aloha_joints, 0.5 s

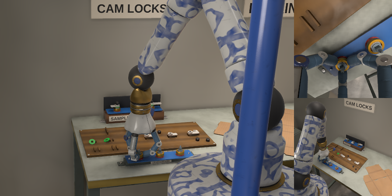R joints 11 36 24 123 -32 27 -148, 434 64 11, 0 0 -100, -100 -10 0, 21, tips 0 -20 132, 16 8 131, -16 8 131. Torso joints 532. Base. Camera -553 733 621, 77 -54 -33, -56 -83 3
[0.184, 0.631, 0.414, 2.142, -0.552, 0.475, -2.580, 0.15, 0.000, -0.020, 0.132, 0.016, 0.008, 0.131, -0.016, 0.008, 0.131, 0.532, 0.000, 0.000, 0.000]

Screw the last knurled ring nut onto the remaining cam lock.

[-0.007, 0.599, 0.186, 2.143, -0.254, 0.421, -1.818, 0.04, 0.000, -0.016, 0.130, 0.010, 0.005, 0.128, -0.011, 0.005, 0.129, 0.532, 0.000, 0.000, 0.000]
